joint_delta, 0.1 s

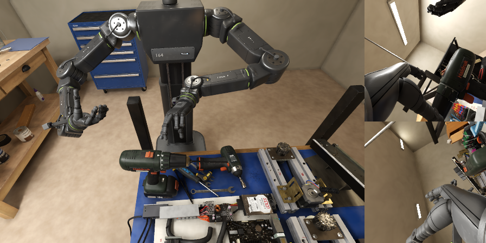R joints 29 58 -45 87 20 70 -151, 490 -254 391, -19 37 91, 62 77 -18, 81, tips 13 -11 103, 17 89 104, 3 90 105, -11 90 102, -23 85 87. L joints 73 34 -97 120 -15 -63 74, 542 -7 271, 73 -10 -68, -54 53 -66, 81, tips 13 10 103, 20 -89 104, 5 -90 106, -8 -34 55, -18 -34 49. Torso joints 801. Camera 906 22 699, -71 0 -71, 4 100 -4

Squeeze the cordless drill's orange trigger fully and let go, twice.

Rt500501500i500500500m500500500l500502499 L500477413476358521386500t500500500i500500500m500500500r500500500l500500500
